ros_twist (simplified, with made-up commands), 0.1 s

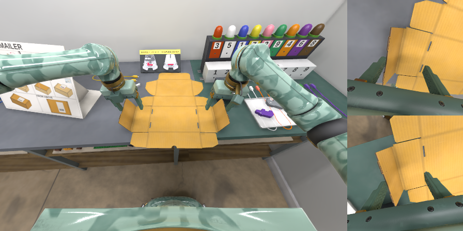R 495 -186 85, 0 12 -99, -1 99 12, 81. L 499 181 83, 1 -11 -99, -1 -99 11, 81. Base. Head 0 54. Camera 177 0 470, 58 0 -81, 0 -100 0

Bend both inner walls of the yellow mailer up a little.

right_twist: {linear: {x: 0.000, y: -0.027, z: -0.012}, angular: {x: -0.18, y: 0.01, z: -0.03}}
right_gripper: {position: 0.080}
left_twist: {linear: {x: 0.000, y: 0.029, z: -0.011}, angular: {x: 0.19, y: 0.02, z: -0.03}}
left_gripper: {position: 0.080}
cmd_vel: {linear: {x: 0.000, y: 0.000}, angular: {z: 0.00}}
head: {pan: 0.00, tilt: 0.00}
